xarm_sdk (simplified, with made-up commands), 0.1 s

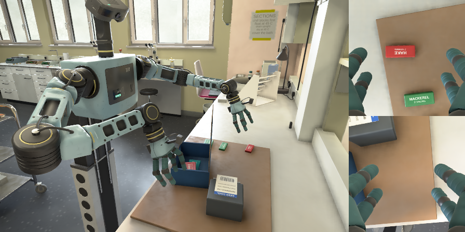R 428 -196 166, 44 -4 -90, -8 -100 0, 69, tips 19 -43 131, 19 42 131, -19 43 131, -19 -43 131. L 615 339 151, 47 -10 -88, -19 -98 1, 99, tips 19 57 131, 19 -58 131, -19 -58 131, -19 57 131. Base. Camera 656 -753 608, -35 87 -36, 93 37 -1
right.set_servo_cartesian([428.2, -196.3, 165.9, 179.8, -26.0, -4.7])
right.set_gripper_position(527)
right.move_thumb(18.6, -43.0, 130.7)
right.move_index(18.6, 42.4, 130.8)
right.move_middle(-18.6, 42.9, 131.2)
right.move_ring(-18.6, -42.8, 131.0)
left.set_servo_cartesian([614.6, 338.9, 150.6, 179.6, -28.7, -11.1])
left.set_gripper_position(754)
left.move_thumb(18.8, 57.4, 130.8)
left.move_index(18.6, -58.0, 131.1)
left.move_middle(-18.6, -57.9, 130.9)
left.move_ring(-18.6, 57.2, 131.0)
base.move(0.0, 0.0, 0.0)

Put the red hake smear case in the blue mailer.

right.set_servo_cartesian([428.2, -196.2, 165.9, 179.8, -25.9, -4.7])
right.set_gripper_position(530)
right.move_thumb(18.6, -43.0, 130.8)
right.move_index(18.6, 42.8, 130.8)
right.move_middle(-18.6, 43.3, 131.2)
right.move_ring(-18.6, -42.9, 131.0)
left.set_servo_cartesian([643.9, 347.2, 102.2, 180.0, -29.7, -9.8])
left.set_gripper_position(755)
left.move_thumb(18.7, 57.6, 130.8)
base.move(0.1, 0.0, 0.0)
